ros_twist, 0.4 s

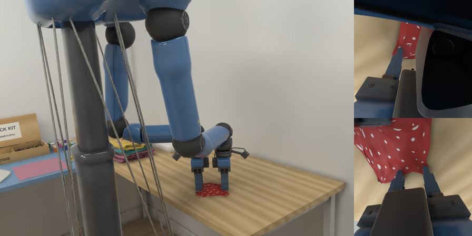R 396 25 814, 0 0 -100, 54 84 0, 42. L 310 87 813, 1 0 -100, -53 -85 0, 42. Base. Camera -304 -1041 1368, 42 88 -20, 89 -44 -7

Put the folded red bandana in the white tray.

right_twist: {linear: {x: -0.001, y: -0.002, z: -0.003}, angular: {x: 0.00, y: -0.01, z: 0.00}}
right_gripper: {position: 0.032}
left_twist: {linear: {x: -0.001, y: -0.003, z: 0.001}, angular: {x: 0.01, y: 0.00, z: 0.00}}
left_gripper: {position: 0.032}
cmd_vel: {linear: {x: 0.000, y: 0.000}, angular: {z: 0.000}}
